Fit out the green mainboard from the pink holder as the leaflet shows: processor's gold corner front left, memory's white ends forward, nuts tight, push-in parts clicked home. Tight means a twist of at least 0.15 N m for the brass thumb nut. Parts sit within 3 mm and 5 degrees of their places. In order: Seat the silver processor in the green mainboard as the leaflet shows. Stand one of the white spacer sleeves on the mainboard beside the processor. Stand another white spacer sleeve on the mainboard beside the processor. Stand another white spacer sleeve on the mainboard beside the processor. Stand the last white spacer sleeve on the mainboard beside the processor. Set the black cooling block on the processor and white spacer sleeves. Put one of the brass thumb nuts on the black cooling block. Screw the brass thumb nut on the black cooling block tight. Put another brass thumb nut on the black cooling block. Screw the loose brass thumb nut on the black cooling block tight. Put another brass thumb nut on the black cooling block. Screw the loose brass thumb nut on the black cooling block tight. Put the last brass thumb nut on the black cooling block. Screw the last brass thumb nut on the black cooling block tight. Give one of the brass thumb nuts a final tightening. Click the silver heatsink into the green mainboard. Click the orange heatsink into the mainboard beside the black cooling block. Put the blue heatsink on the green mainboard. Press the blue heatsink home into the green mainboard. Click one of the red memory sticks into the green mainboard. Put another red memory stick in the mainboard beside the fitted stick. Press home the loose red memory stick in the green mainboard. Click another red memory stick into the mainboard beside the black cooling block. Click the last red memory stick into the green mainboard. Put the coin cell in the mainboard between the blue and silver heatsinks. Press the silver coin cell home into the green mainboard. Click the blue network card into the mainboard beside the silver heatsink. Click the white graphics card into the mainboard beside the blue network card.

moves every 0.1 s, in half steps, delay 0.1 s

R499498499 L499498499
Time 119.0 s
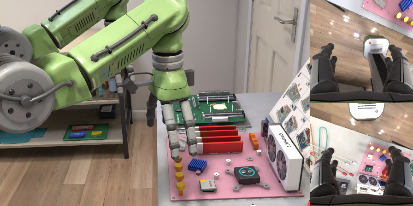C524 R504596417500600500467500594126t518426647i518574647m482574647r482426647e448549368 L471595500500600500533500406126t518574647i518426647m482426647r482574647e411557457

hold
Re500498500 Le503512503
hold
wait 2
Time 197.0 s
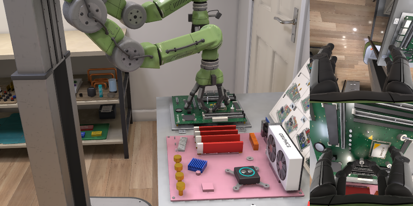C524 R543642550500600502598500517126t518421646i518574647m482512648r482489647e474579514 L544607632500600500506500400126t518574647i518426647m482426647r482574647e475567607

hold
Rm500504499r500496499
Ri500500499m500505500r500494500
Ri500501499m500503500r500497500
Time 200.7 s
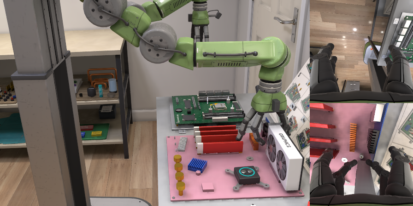C524 R576638484501600497599500513126t518423646i518574647m482519647r482481647e500566494 L544607632500600500506500400126t518574647i518426647m482426647r482574647e474567607

hold
Rt500511501i500500499
hold
Rt500512500i500499499
Rt500510500i500497500
Ri500495501
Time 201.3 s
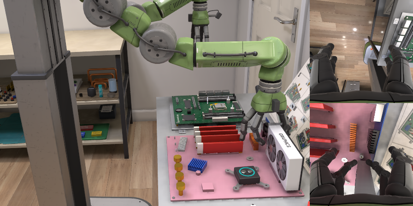C524 R576638484501600497599500513120t518437647i518573646m482519647r482481647e499566494 L544607632500600500506500400126t518574647i518426647m482426647r482574647e475567607

Rt500504500i500495501
Ri500495501
Ri500495500
Ri500495500
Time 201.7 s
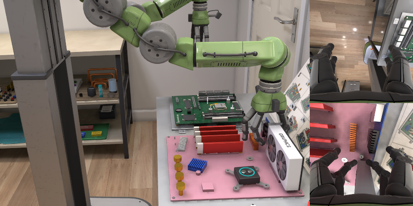C524 R576638484501600497599500513108t518443647i518566647m482519647r482481647e499566494 L544607632500600500506500400126t518574647i518426647m482426647r482574647e475567607

Ri500495500
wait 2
R497514500t500498500
R497530500
R499534501t500499500
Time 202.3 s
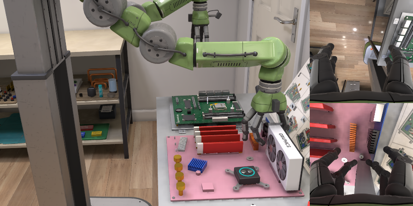C524 R576639484501600497599500513103t518442647i518561647m482519647r482481647e500566494 L544607632500600500506500400126t518574647i518426647m482426647r482574647e475567607

R500526500499500499500
R497514500
hold
hold
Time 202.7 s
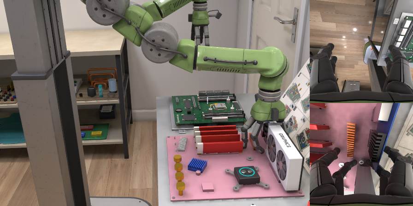C524 R576645484501600496599500513104t518441647i518561647m482519647r482481647e500566495 L544607632500600500506500400126t518574647i518426647m482426647r482574647e475567607

hold
hold
Rm500495500r500504501
hold
